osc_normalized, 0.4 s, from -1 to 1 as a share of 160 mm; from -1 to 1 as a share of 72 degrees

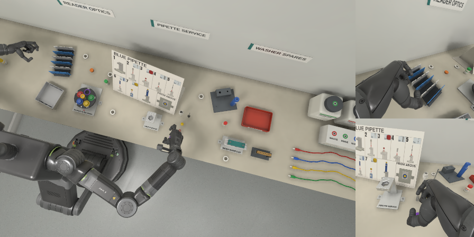R 288 -603 119, 14 51 -85, 97 -23 2, 25, tips 16 19 106, 16 75 108, 6 43 74, -10 40 66, -21 40 59. L 541 262 142, -13 -66 -74, -98 18 0, 28, tips 16 -17 106, 16 -77 108, 6 -44 74, -10 -40 66, -21 -40 59. Base. Camera 163 -692 1357, 18 4 -98, 25 -97 0

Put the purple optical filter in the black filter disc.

[-0.013, -0.096, -0.310, 0.027, -0.012, -0.211, 0.47, 0.000, 0.000, 0.000, 0.000, 0.000, 0.000, 0.000, 0.000, 0.000, 0.000, 0.000, 0.000, 0.000, 0.000, 0.000, 0.000, 0.000, 0.000, 0.000, 0.000, 0.000, 0.41, 0.000, 0.000, 0.000, 0.000, 0.000, 0.000, 0.000, 0.000, 0.000, 0.000, 0.000, 0.000, 0.000, 0.000, 0.000, 0.000, 0.000, 0.000]
